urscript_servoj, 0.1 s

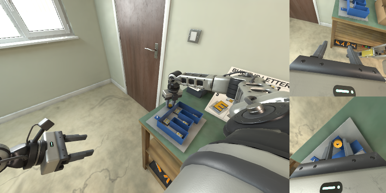R joints 39 72 -53 77 -101 75 25, 402 -513 30, -1 0 -100, -40 -92 1, 32. L joints 53 40 -69 109 -91 51 -35, 394 -10 139, 1 -77 -64, -100 0 0, 64. Torso joints 462. Base. Head -39 39. Camera 106 -54 526, 60 -49 -63, -63 -77 0
servoj([0.6732, 1.2576, -0.9266, 1.3464, -1.7687, 1.3046, 0.4387]) # right
rq_move(180) # right
servoj([0.9246, 0.6935, -1.2004, 1.9072, -1.5945, 0.8919, -0.6141]) # left
rq_move(106) # left
set_torso([0.462])
set_base([0.000, 0.000, 0.0000])
set_head([-0.6844, 0.6828])

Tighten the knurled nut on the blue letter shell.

servoj([0.6859, 1.2548, -0.9393, 1.3393, -1.7644, 1.3093, -0.0268]) # right
set_base([0.000, 0.000, 0.0001])
